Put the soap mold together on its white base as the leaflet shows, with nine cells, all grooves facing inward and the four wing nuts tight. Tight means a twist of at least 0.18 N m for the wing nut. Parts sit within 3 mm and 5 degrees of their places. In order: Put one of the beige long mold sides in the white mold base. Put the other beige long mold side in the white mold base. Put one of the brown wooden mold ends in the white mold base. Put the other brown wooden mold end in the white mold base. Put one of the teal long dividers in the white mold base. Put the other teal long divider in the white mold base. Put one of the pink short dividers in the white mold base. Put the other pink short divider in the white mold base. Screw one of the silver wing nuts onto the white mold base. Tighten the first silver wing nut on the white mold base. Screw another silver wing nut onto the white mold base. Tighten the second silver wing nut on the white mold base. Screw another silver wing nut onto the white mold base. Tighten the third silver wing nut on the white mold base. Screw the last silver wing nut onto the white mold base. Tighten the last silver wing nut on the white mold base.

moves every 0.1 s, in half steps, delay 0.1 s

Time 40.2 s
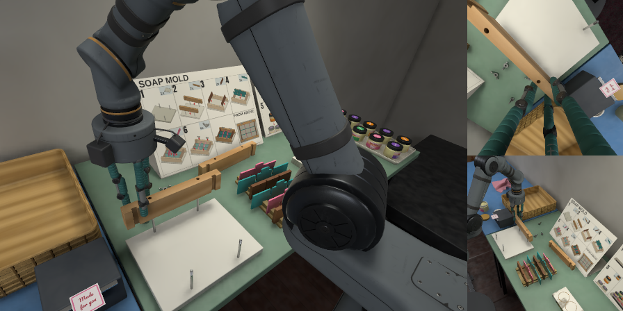C534 R457604347501600499561499421033e498494325

hold
R500500500
hold
hold
R500522500
R500546500
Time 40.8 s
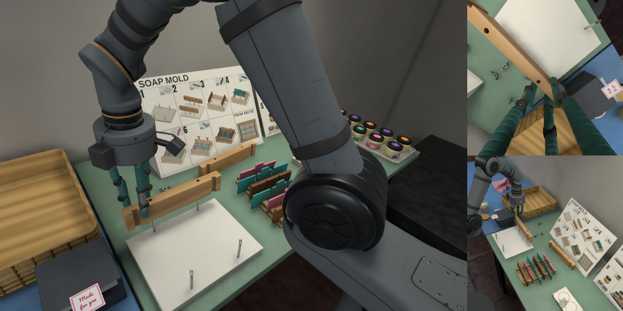C534 R457605347501600499561499421033e497495325

R500556500
R500550500
R503538500
R503526500
R500512500
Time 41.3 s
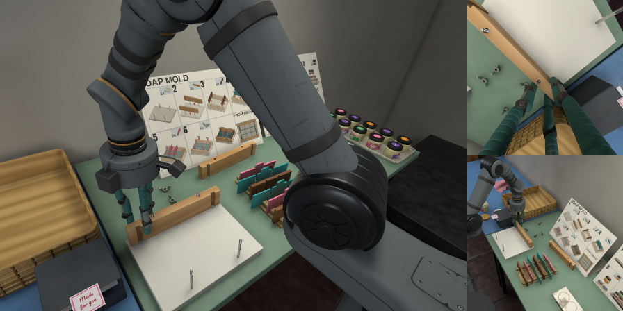C534 R458618347501600499561499421033e491500328

R500506500500498500519
hold
hold
hold
hold
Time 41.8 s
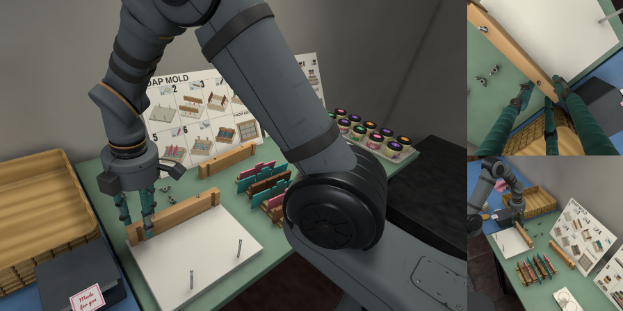C534 R458619347501600499562499422051e491501329

hold
hold
hold
R500486500
R500470500
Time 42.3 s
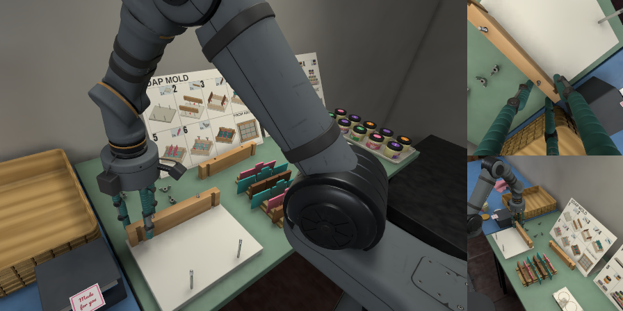C534 R458618347501600499562499422052e491501329

R500456500
R503448503500504500508
R511446520500522500500
R524450540500544500500
R540468566500570500500
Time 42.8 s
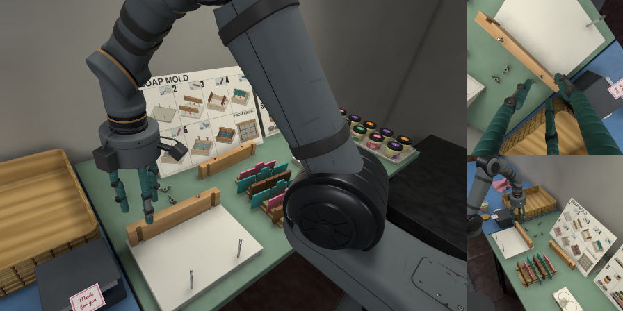C534 R459606350500600500553500415060e497496327

R551490582499590498500
R555500591499602498500
R557502593500602500500
R557502590502602499500
R558500589502602499500
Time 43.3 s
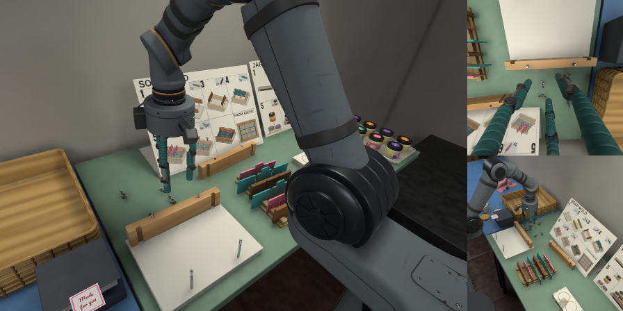C534 R473604372500600499470499405060e505495337

R555500591502602499500
R555500591500600500500
R558500592502600499500
R557500590502600499500
R554500590502602499500
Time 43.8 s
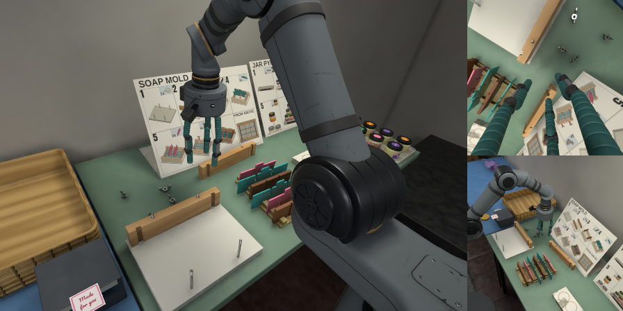C534 R489603396500600499405499469060e513501351

R555502591502602499500
R557502590503600500500
R554504587504596499500
R547516575503582497500
R533532558502562499500
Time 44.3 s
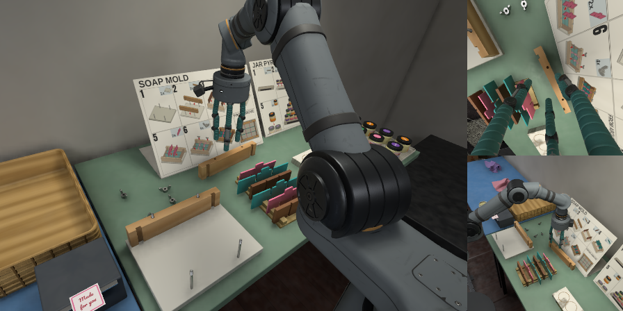C534 R504604420499600500418500557060e521512365

R515540532503534500500
R504536512
R497524500
R499514498
hold
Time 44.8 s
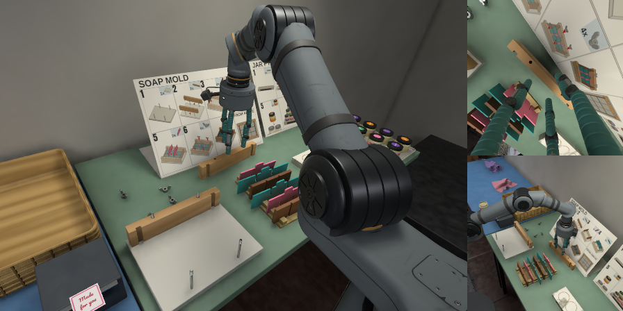C534 R507612426500600500432499574060e523521372

R498502501500500500500
hold
hold
hold
R500508500
R500518500
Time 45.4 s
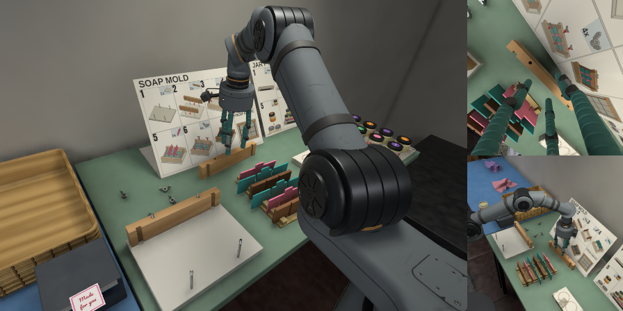C534 R507613426500600500432499574060e522521372

R499526498
R497530500
R497534500
R500538500
R500534500
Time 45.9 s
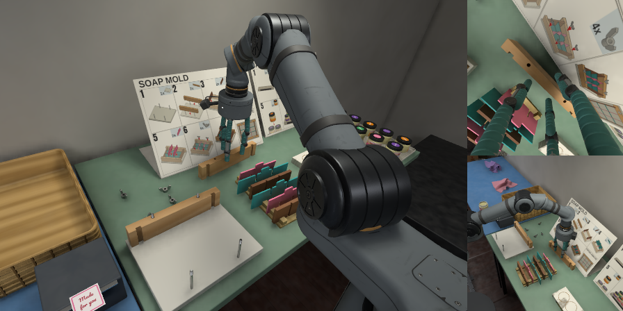C534 R507620426500600500432500574060e522524373

R500528500
R500514500
hold
hold
R500500500500500500460
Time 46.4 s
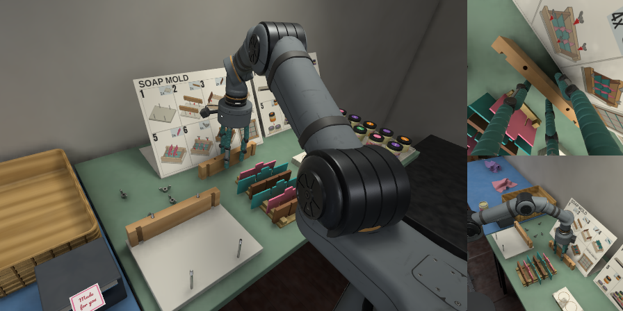C534 R507626426500600500432500574060e521527374

R500500500500500500460
R500500500500500500460
R500500500500500500460
R500500500500500500460
R500500500500500500461
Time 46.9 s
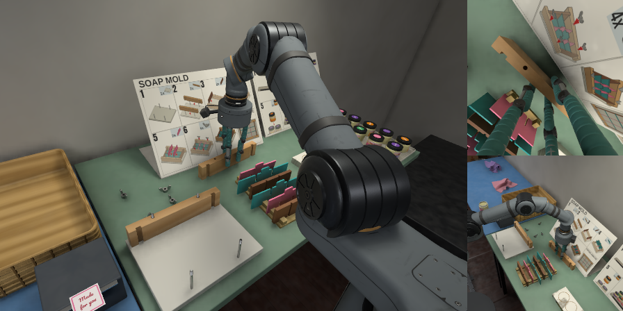C534 R507626426500600500432500574035e521527374

hold
hold
hold
hold
hold
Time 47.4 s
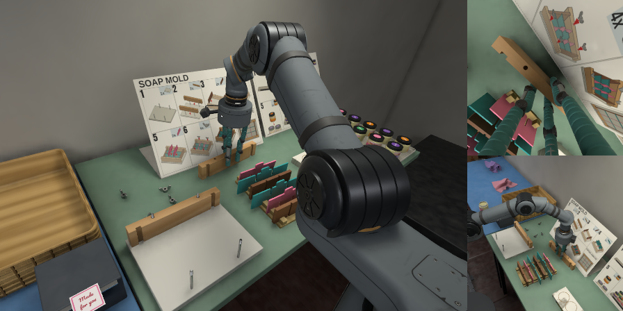C534 R507626426500600500432499574033e521527374

hold
R500484500
R500464500
R500446500
R500436500
R500432500
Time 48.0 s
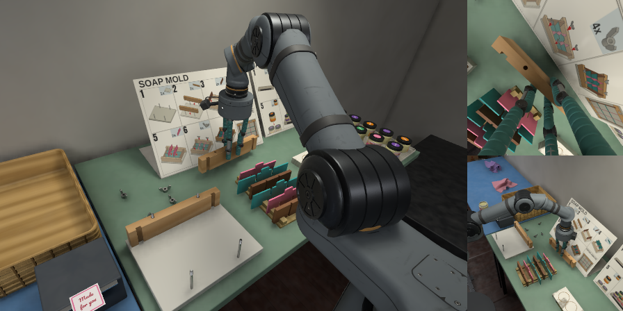C534 R507618426500600501432499574033e522524373

R500432497
R500426490497492500500
R498428478498482501500
R497452451500456500500
R494482425500432500500
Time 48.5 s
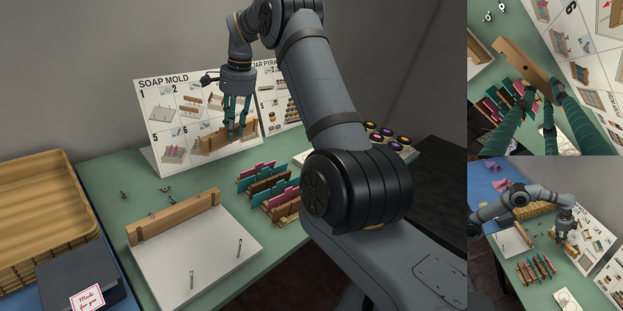C534 R507599421499600500421499561033e523510365

R493496411499422498500
R494498410499420498500
R494498410497420500500
R494498410497420500500
R494498410497420500500
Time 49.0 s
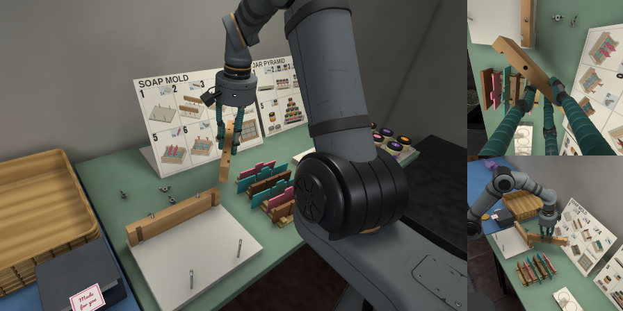C534 R505598397499600501400499491033e523495348

R494498410499420498500
R494498410499420498500
R493498411497422500500
R496500411497422500500
R496500411497420500500
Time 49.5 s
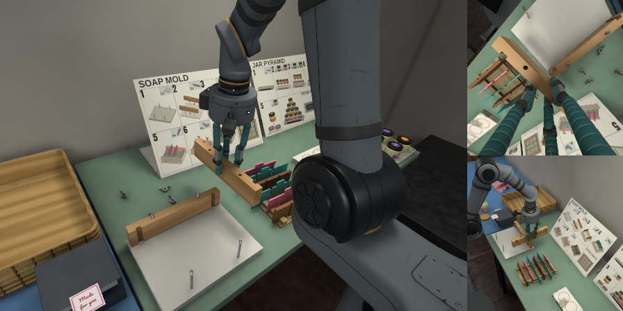C534 R503598375499600501428500431033e524488335

R494498410499420498500
R493498411499420498500
R493498411497420500500
R494498413497422500500
R495500420497428500500
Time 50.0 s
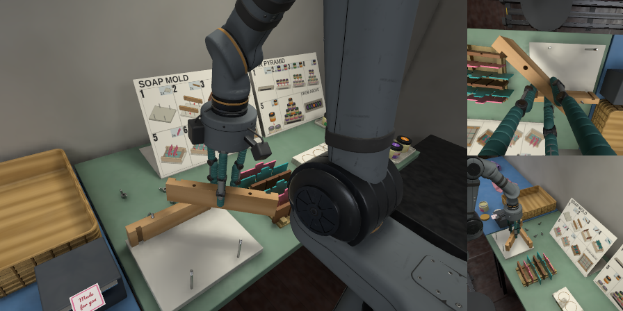C534 R501598351499600501495501400033e527483320

R494500425499434498500
R495500440499444498500e522496485
R496500457497460500500e529500510
R501502469496472501500e526502520
R500502472497474503500e520502515
